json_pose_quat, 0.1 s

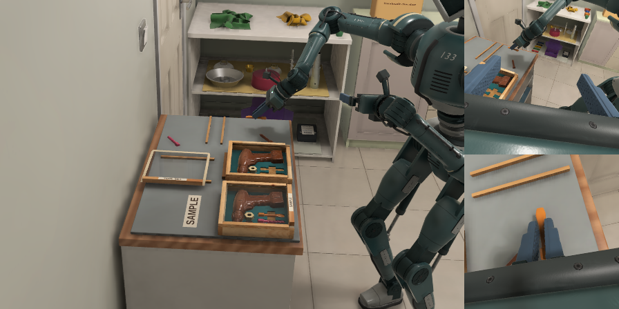R 521 -418 69, 61 -30 -73, -44 -90 0, 10. L 433 97 354, -14 -96 -25, -98 17 -10, 110. Base. Camera 1338 1321 1032, -33 -79 -51, -93 37 3
{"right": {"position": [0.521, -0.418, 0.069], "rotation": [0.082, 0.907, -0.209, 0.357], "gripper": 0.010}, "left": {"position": [0.433, 0.097, 0.354], "rotation": [0.440, 0.486, -0.625, 0.424], "gripper": 0.110}, "base": [0.000, 0.000, 0.000]}

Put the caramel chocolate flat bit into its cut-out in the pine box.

{"right": {"position": [0.510, -0.409, 0.116], "rotation": [0.081, 0.907, -0.209, 0.357], "gripper": 0.008}}
